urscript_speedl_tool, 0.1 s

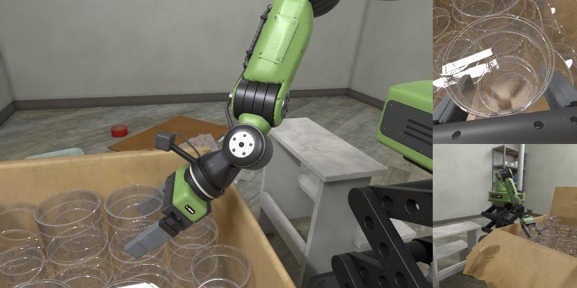R -113 335 392, -75 66 -5, -7 0 100, 88. Camera 859, 1 42 91, 100 -3 0

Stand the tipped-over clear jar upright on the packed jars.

speedl(in_tool([-0.017, -0.001, 0.014, 0.00, 0.00, 0.00]), a=5)
rq_move(42)
